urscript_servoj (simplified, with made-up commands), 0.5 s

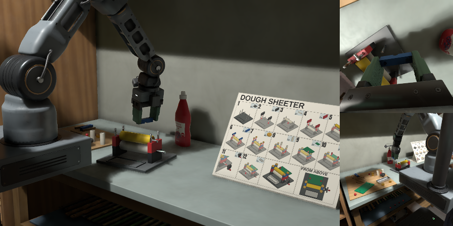R joints 4 33 108 17 38 83, 505 5 123, 3 18 -98, 98 -17 0, 60. Torso joints 450. Base. Camera -605 -1067 483, 74 64 -22, 66 -75 0
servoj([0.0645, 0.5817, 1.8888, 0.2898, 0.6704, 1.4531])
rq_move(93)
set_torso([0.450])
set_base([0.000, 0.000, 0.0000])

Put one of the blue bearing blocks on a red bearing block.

servoj([0.3142, 0.4888, 1.9766, 0.2248, 0.7595, 0.9764])
rq_move(121)
set_base([0.000, 0.000, -0.0002])
